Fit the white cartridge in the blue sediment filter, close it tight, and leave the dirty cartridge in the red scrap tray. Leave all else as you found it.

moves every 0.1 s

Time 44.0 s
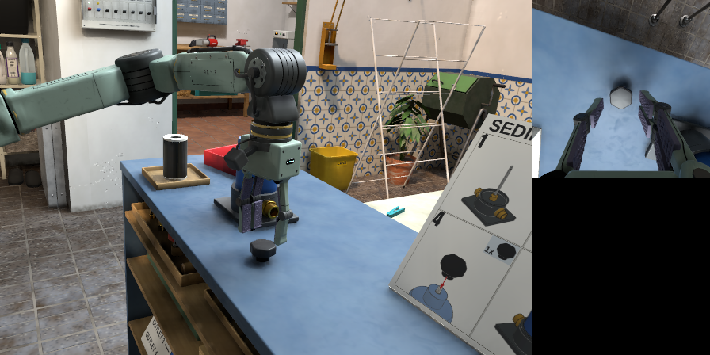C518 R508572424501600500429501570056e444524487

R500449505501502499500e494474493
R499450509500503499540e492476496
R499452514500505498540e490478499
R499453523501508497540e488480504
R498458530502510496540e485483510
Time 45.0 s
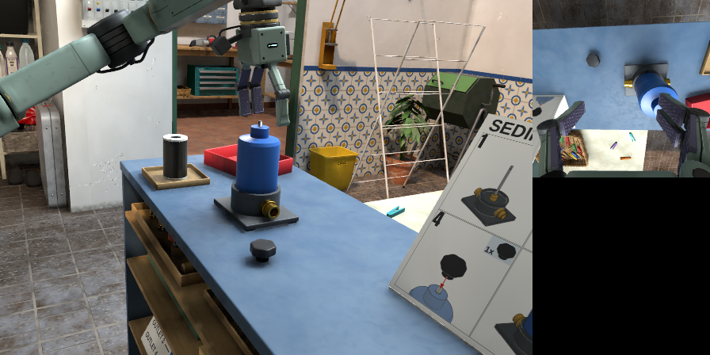C518 R506534453515599503458504591108e428509499

R498498545504515494500
R498498539504513495500
R498499530504510496500
R499500518502506498500
hold
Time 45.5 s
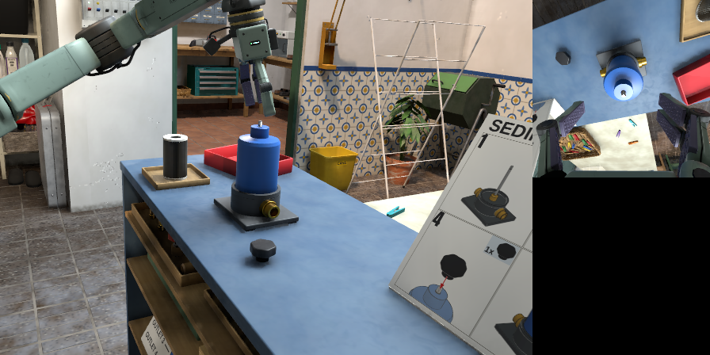C518 R504534471524597505479500598108e418513509

R500500501
hold
hold
R500508500
R500517500
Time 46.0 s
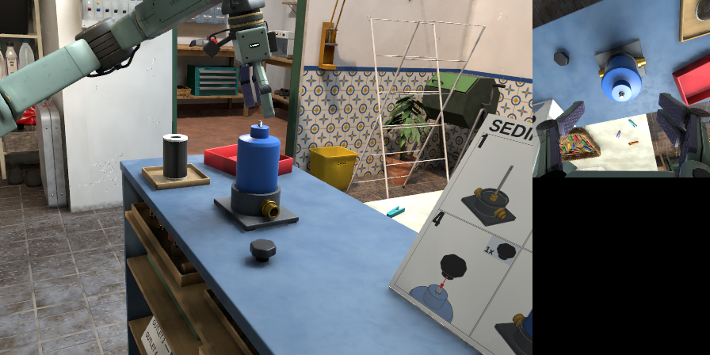C518 R504536471524597505479500598108e418513510

R500527500e497511508
R500532501e497513509
R500533500e497514509
R500530500500500500500
R500523500
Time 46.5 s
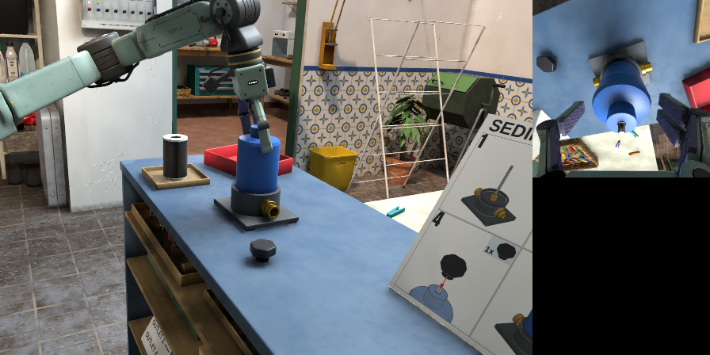C518 R504552472524597505479500598108e417520514

R500514500500500500464
R500508500
hold
hold
R500500500
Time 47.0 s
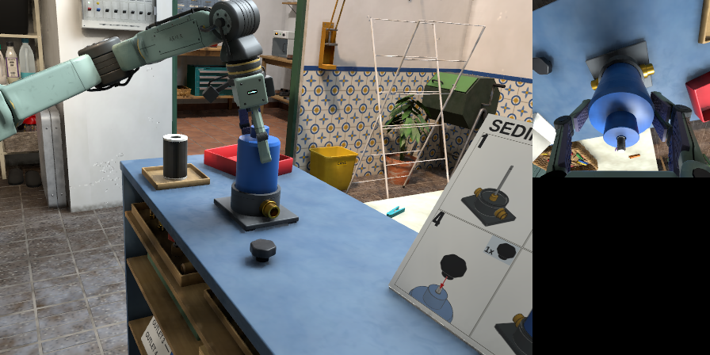C518 R504555472524597505479500598084e417523515

hold
hold
hold
hold
R500492500
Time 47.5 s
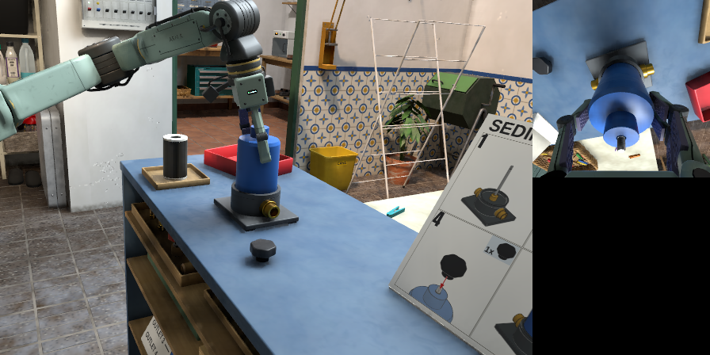C518 R504555472524597505479500598083e417523515

R500482500
R500469500
R500460500e501479490
R500451499e501474486
R500449499e502474484
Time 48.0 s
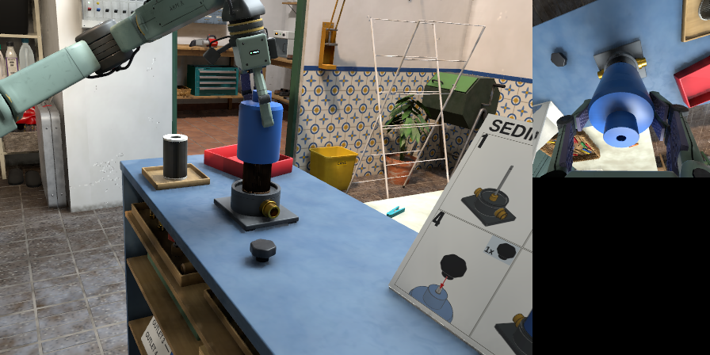C518 R504535472524597505479500598083e418514511

R500449500e503474482
R500452500
R500463500
R500475499
R500487500
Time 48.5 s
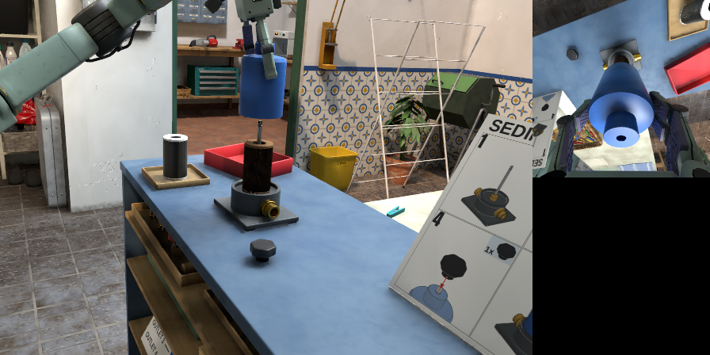C518 R504515472524597505479500598083e420504502

hold
hold
hold
hold
R500489499
R500479497
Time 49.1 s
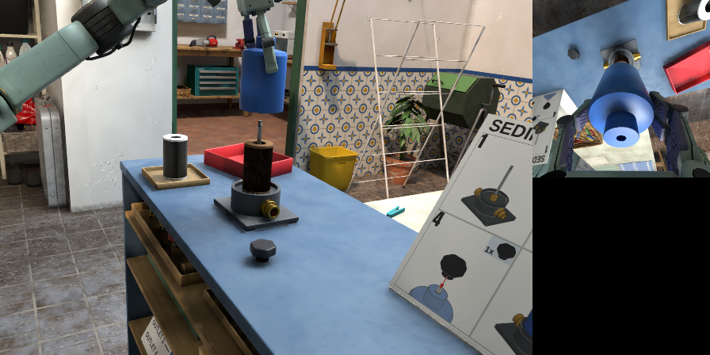C518 R504512471524597505479500598083e420502501

R501479491500501500500
R502489484501503499500e504491488
R505508476501504499500e505500494
R507524469500504500500e509509498
R510536467500505500500e514515499
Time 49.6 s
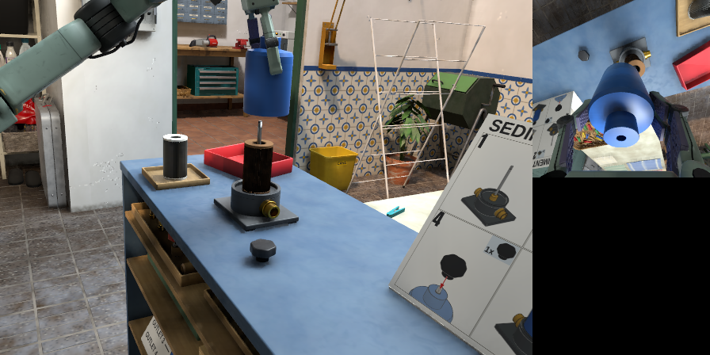C518 R507515460524597505485499599083e424501496

R513539468500506500500e516517498
R516539469499506500500e518518495
R520540470499506500500e520519492
R524540474499505500500e521519489
R526539476500505500500e521519487
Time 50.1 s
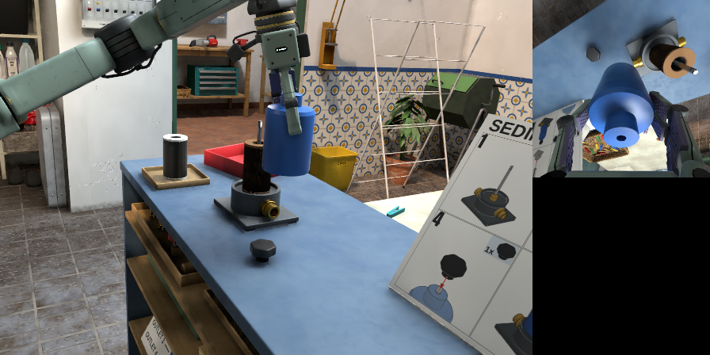C518 R518537444524597501495500600083e434511493

R529538479500506499500e521520485
R531538482500506499500e519520484
R529541486500505499500e517522487
R524543490500503499500e515523491
R514537495e508520499
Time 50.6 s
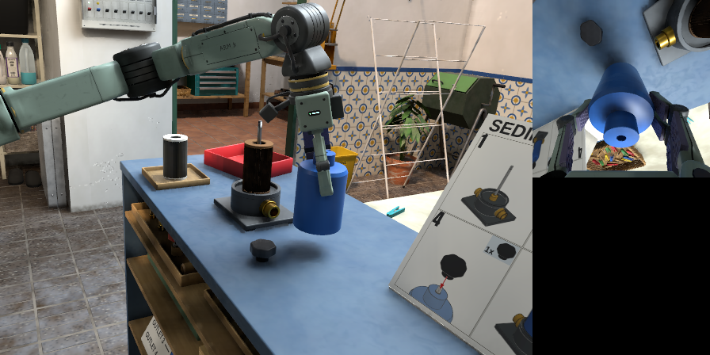C518 R532559437524597500503499600083e444522486

R505530499e502515505
R500522501e499510507
R500515501
R500507500
R500502501
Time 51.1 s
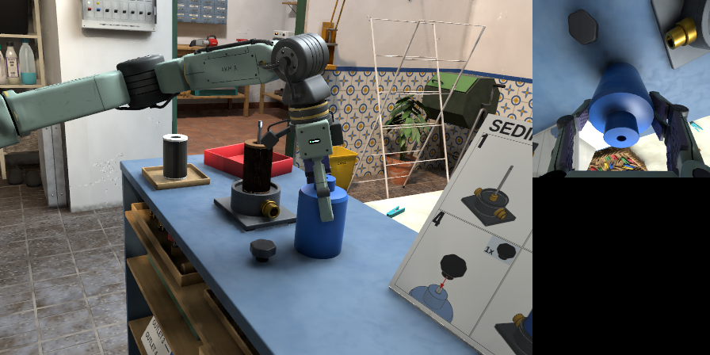C518 R533567437525597499503500600083e445527488

hold
hold
R500501500500501500518
hold
hold
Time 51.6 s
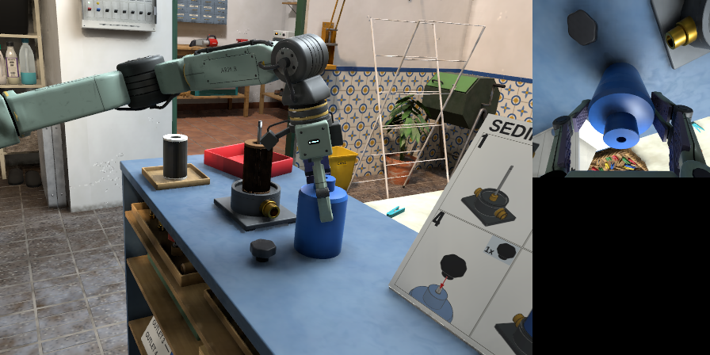C518 R533568437525597499504500600092e445528488

hold
hold
hold
R500494500
R500483500
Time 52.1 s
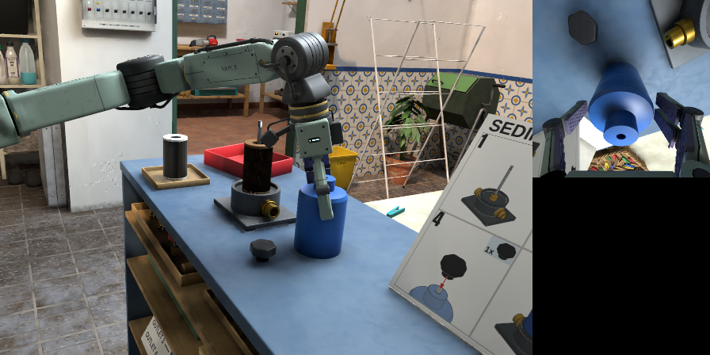C518 R533566437525597499504500600101e445527488

R500469500
R499456500e500476487
R493455503500499501476
R481460508500497500500
R470470515500495500500
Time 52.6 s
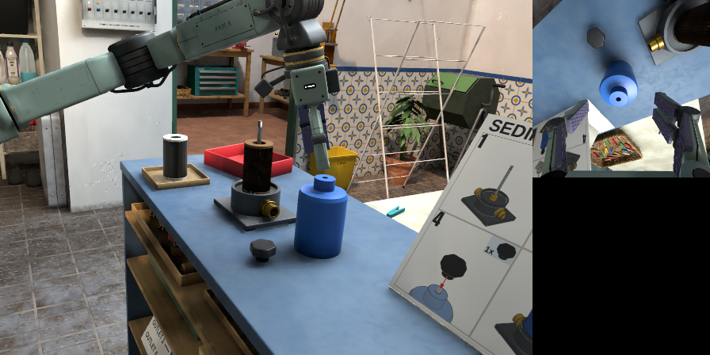C518 R527545439525597500501500600094e443518486

R463475522500493500500e476485528
R462479528500493501500e471486531
R463479535500492501500
R470480539500492501500
R477479544500492501500
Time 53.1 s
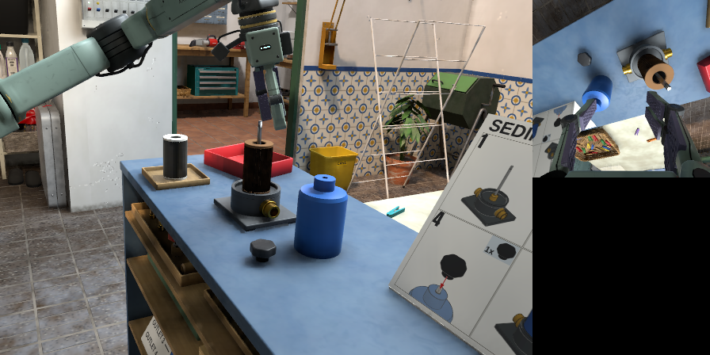C518 R509533456525597503487500599077e428511500

R484483544500493501500e476493519
R489489540500494501500e480495515
R494499532500495500500e485500513
R498510518
R499513507
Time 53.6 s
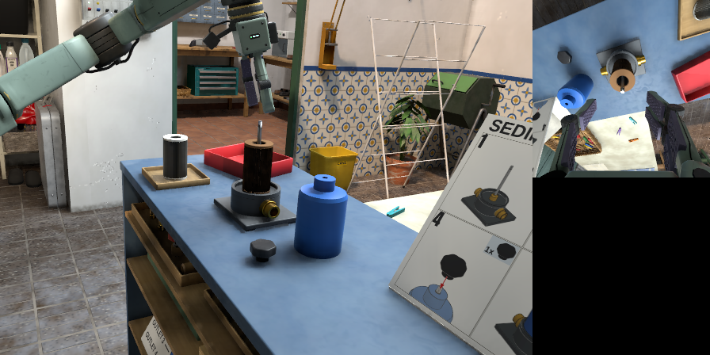C518 R504532471525597505479500598077e418511509

R500508502
hold
hold
hold
R500509500
R500519500
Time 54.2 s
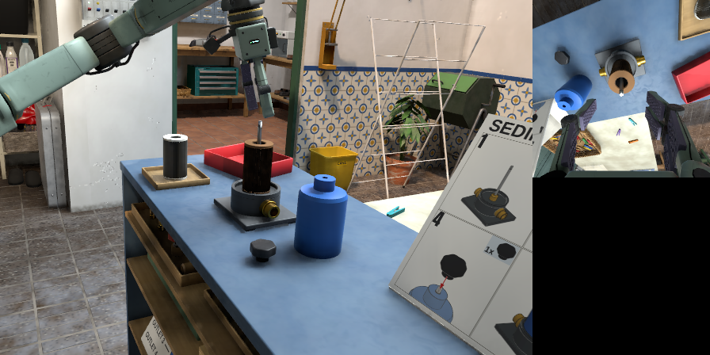C518 R504534472525597505479500598077e418512510

R500530500
R500536501e498515509
R500537500500500501500
R500533500
R500524500
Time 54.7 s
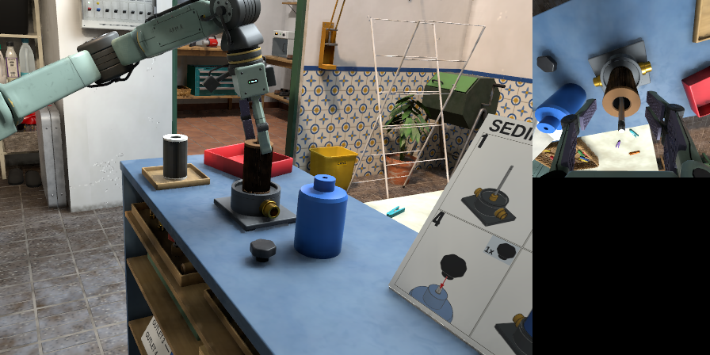C518 R504552472524597505479500598077e417521514

R499517500500500500467
R499509500
R500504500
hold
hold
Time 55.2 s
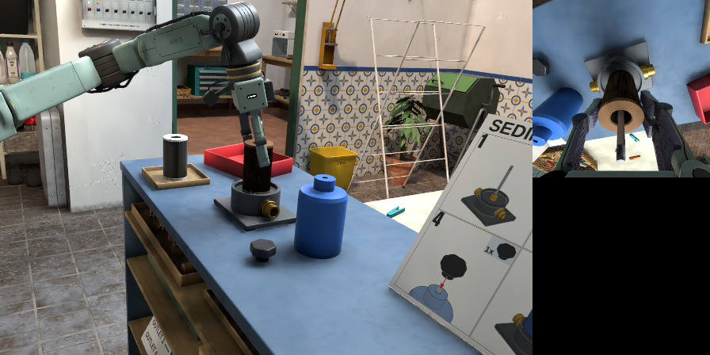C518 R504557472524597505479500598055e417524515

hold
R500492500
R500482500
R500469500e500482493
R500460500e500477490
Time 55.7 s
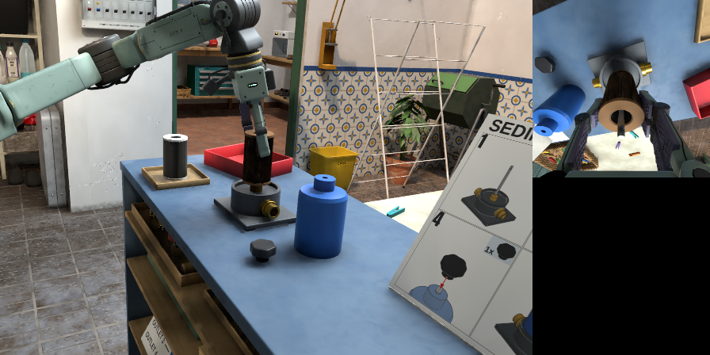C518 R504550472524597505479500598054e417520514

R500452499e502475487
R500449499e503476485
R500449500e503475483
R500452500e503476482
R500463500
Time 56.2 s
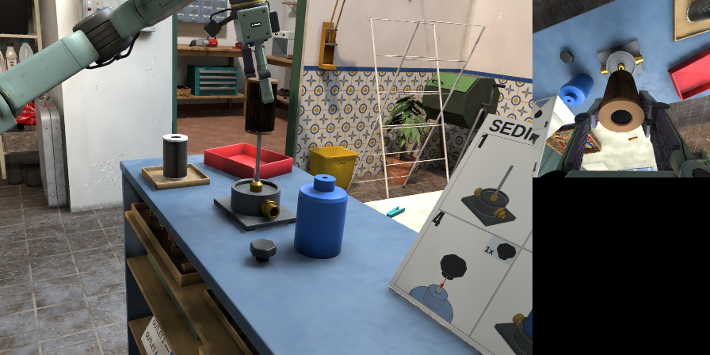C518 R504524472524597505479500598054e419507506

R500474500
R500488500
R500496500
hold
hold
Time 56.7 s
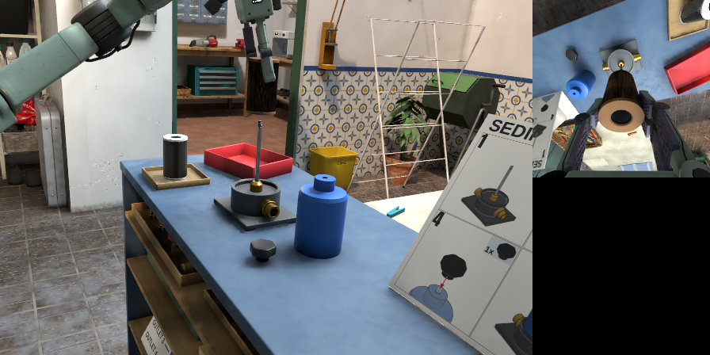C518 R504517472524597505479500598054e420504503

R500497507500499500500
R499496517500497500500
R498503530500494500500
R497512540500492500500
R498519546500492500500e484510519
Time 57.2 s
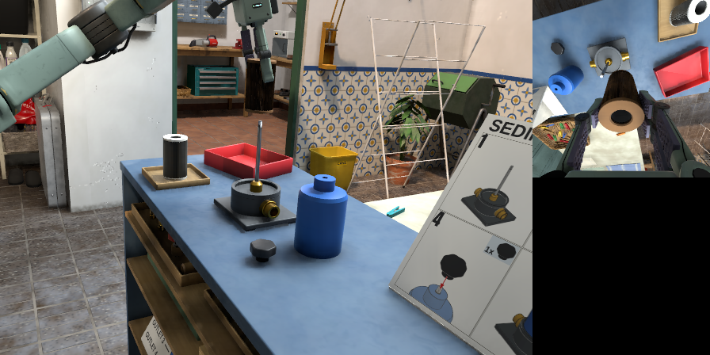C518 R503519486523597507470500595054e416505506

R498523548500492500500e483511519
R497524546500492500500
R497524546500492500500
R497525546500492500500
R497526546500491500500
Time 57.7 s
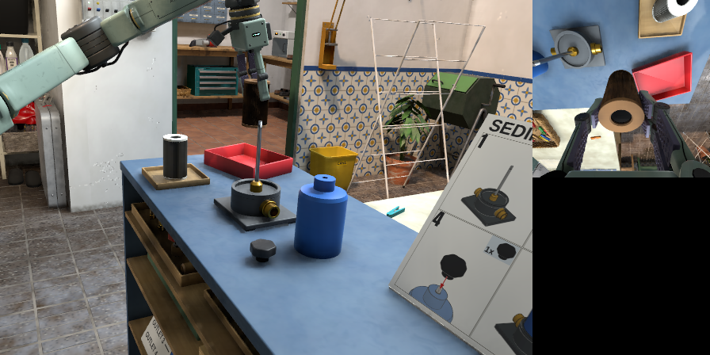C518 R501533510522597510457500590054e408513516

R497525546501491500500e488512512
R498525546501492500500e489510510
R497525546500492500500e490512510
R497525545500492500500e492513509
R497524544501492499500
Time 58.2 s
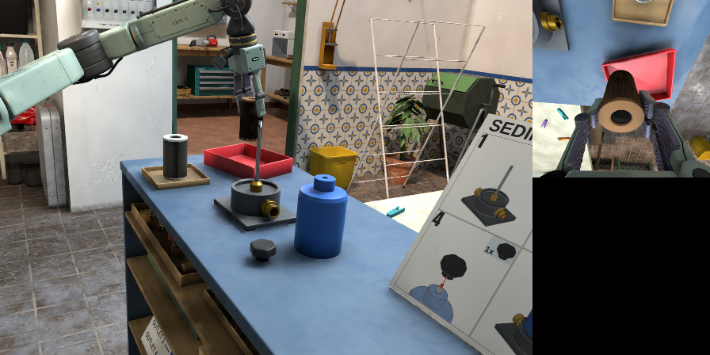C518 R499546535520597513443500582054e403520522

R498523541501492499500
R498518533501494499500
R499512522500496500500
R499505510
hold
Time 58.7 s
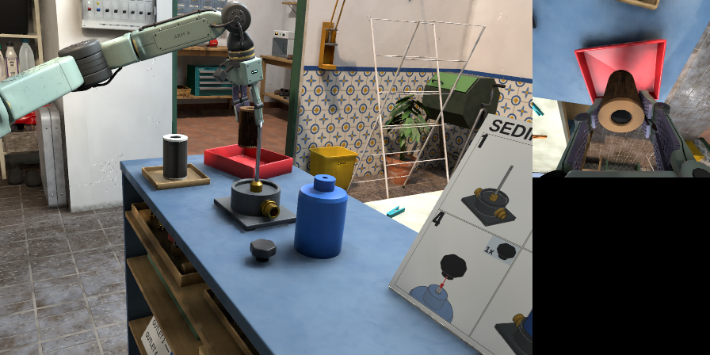C518 R498553548519597515437500578054e402525524

R500500500501500500500
hold
R500501500
R500510501
R500521502
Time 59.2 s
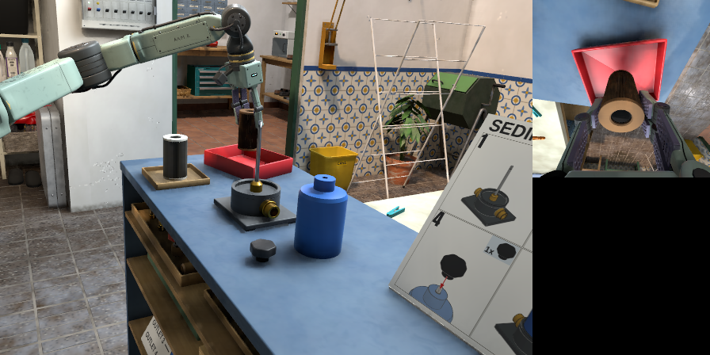C518 R498556548519597516437500578054e402526524

R500527501500499500500e495511505
R500527501e495511505
R500521500e496510504
R500515500e497508503
R500508500
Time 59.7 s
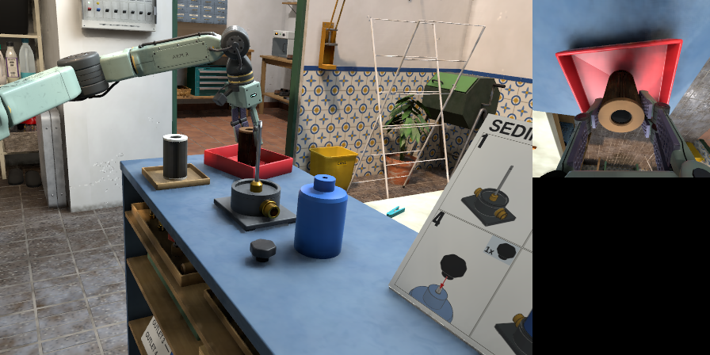C518 R498568548519597516436500577054e399532526

hold
hold
R500501500500500500518
hold
hold
hold
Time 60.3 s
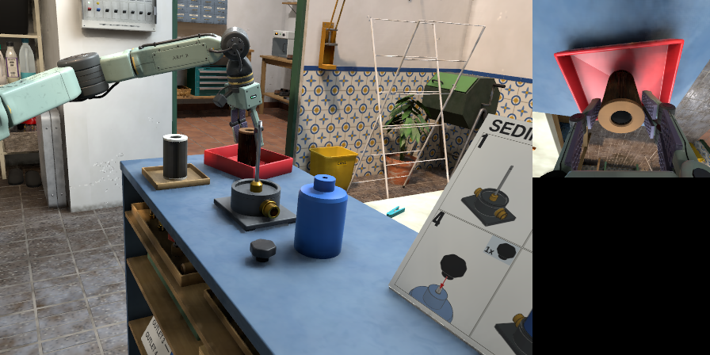C518 R498568548519597516436500577068e399532526

hold
hold
R500493500
R500482500
R498472499
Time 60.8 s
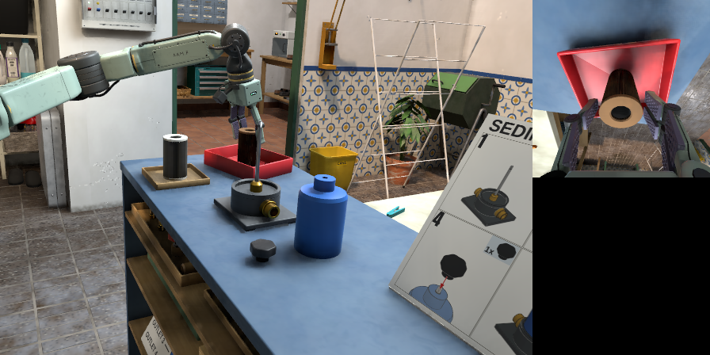C518 R498565548519597516436500577072e400530526

R496469497
R487472491500500500508e490483499
R473479481
R460487473500499500500
R455494471e458498511
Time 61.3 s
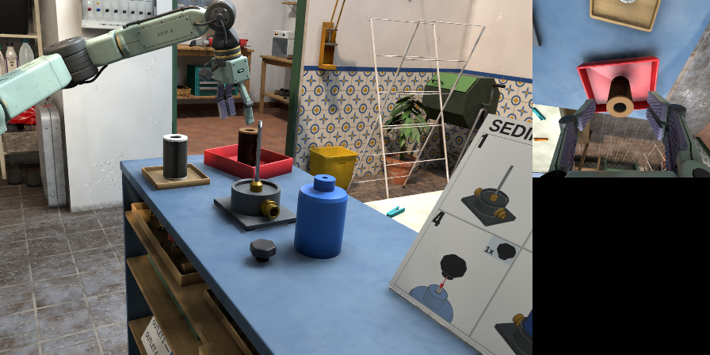C518 R487552541520597517436500577080e391524527

R454498470499499501500e458499509
R453499468e459501507
R454501468499499501500e461502505
R454501469e461500502
R460501474499499501500e463490497
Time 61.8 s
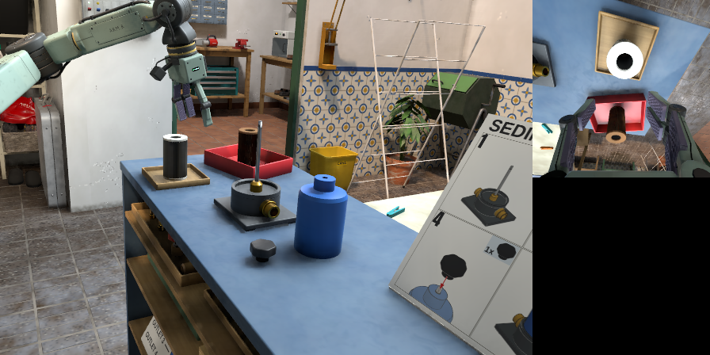C518 R463551523520596518435499576080e368524530

R471501480e471487495
R482501487e482492497
R492501494
hold
hold
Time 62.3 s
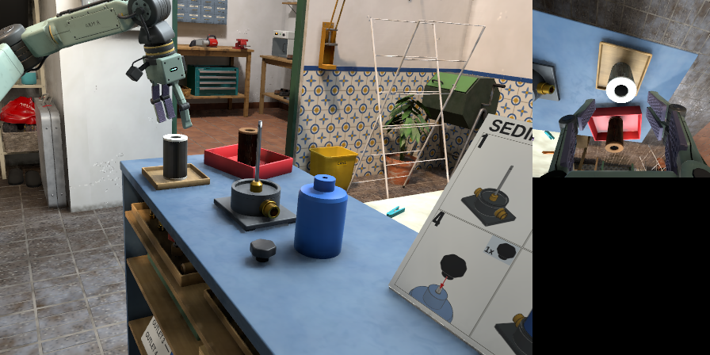C518 R455552517519597517434499575080e360520528

hold
R501510501
R501520501
R501529501499500500500
R501532501e495515504
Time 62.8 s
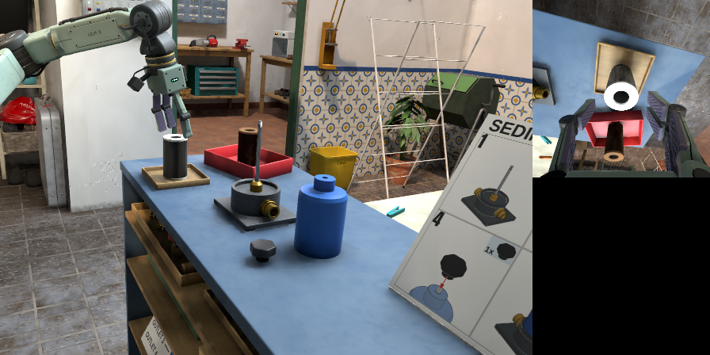C518 R455559518518597516434500575080e359525529

R500526500
R500517499500500500464
R500510500
hold
hold
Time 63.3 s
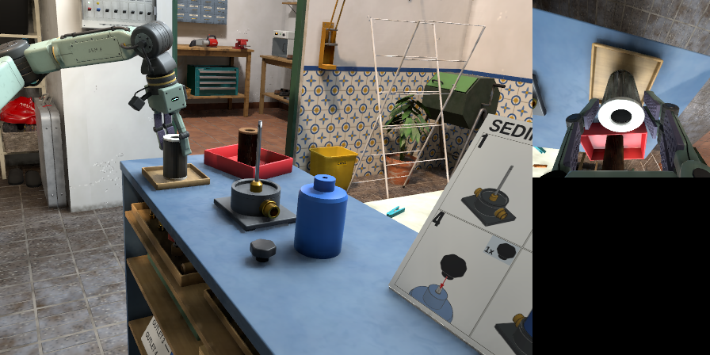C518 R455568518518597516434500575065e359529530

hold
R500500500
hold
R500498500
R500488500
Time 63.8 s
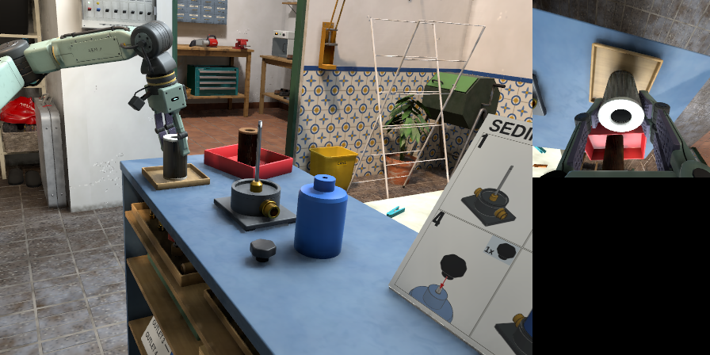C518 R455568518518597516434500575054e358529530

R501475499
R504461495500501500500e509479495
R510452490500503500500e516473493
R517451484500505500500e525472491
R523454478500507500500e532474490
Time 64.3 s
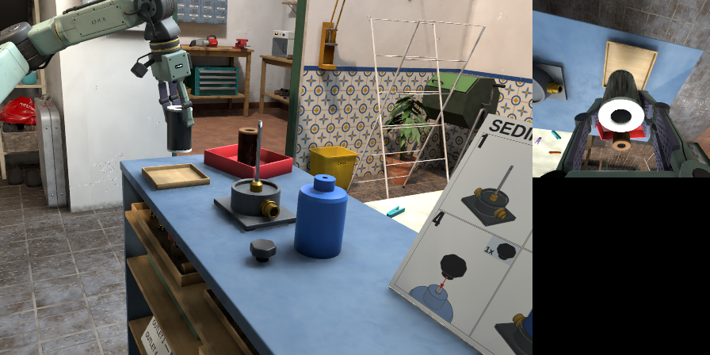C518 R458550515519597515436500577054e365518528

R528460473500508500500e536476489
R531464470500509500500e539478487
R533469467500510500500e541480485
R534473466500511500500e541482483
R535475466500511500500e541484480
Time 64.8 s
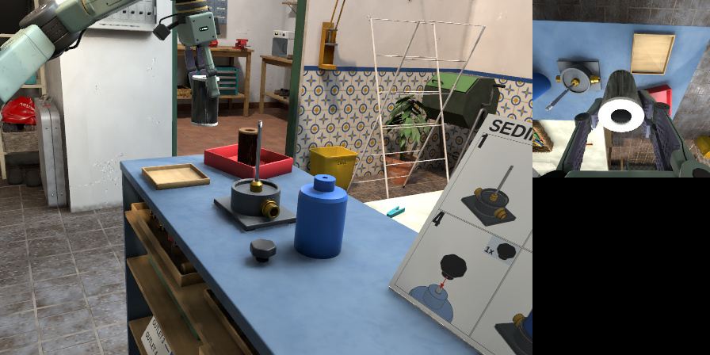C518 R476529498520597511452500588054e387506521

R536475465500511499500e541486478
R537475463500511499500e541487475
R536477464500511499500e539488472
R536481464500511499500e538491471
R535485466500510498500e534494472
